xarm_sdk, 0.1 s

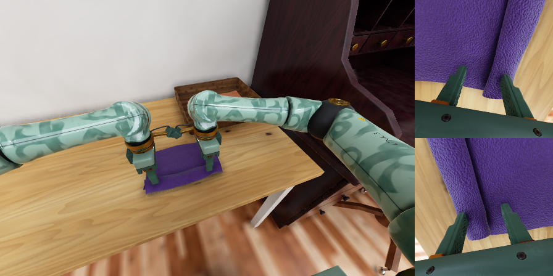R 499 -92 813, -10 1 -100, 99 6 -10, 50. L 495 83 814, -10 -2 -99, -99 -5 10, 50. Base. Head -14 46. Camera 206 -20 1239, 68 -17 -72, -25 -97 0
right.set_servo_cartesian([498.6, -91.8, 812.8, -174.4, -0.9, 93.5])
right.set_gripper_position(383)
left.set_servo_cartesian([495.4, 83.1, 814.0, 174.2, -0.6, -86.8])
left.set_gripper_position(386)
base.move(0.0, 0.0, 0.0)
head.move(-14.3, 45.8)

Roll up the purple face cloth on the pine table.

right.set_servo_cartesian([494.0, -93.6, 819.5, -177.0, -0.8, 93.6])
right.set_gripper_position(401)
left.set_servo_cartesian([487.3, 80.9, 820.2, 177.2, -0.4, -86.8])
left.set_gripper_position(405)
base.move(0.1, 0.0, 0.0)
head.move(-14.2, 45.8)
